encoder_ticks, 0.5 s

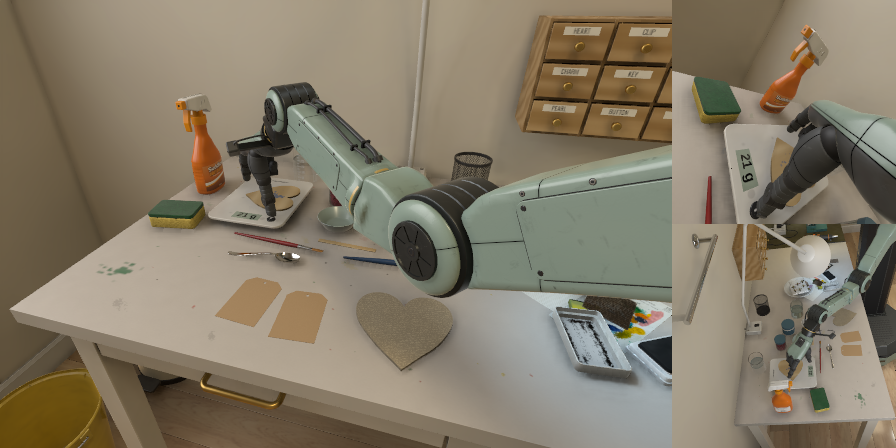R joints 42 51 55 -1 -58 2, 714 -549 53, 13 -12 -98, 72 -68 17, 83, tips 20 -13 147, 20 125 148, 8 52 89, -13 49 80. Torso joints 468. Camera 355 101 403, 24 -83 -51, -96 -27 0
2525,2625,2669,2034,1385,2066,83,20,-13,147,20,125,148,8,52,89,-13,49,80,468

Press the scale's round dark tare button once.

2525,2622,2648,2034,1407,2067,83,19,-13,148,20,125,149,8,52,89,-13,49,80,468
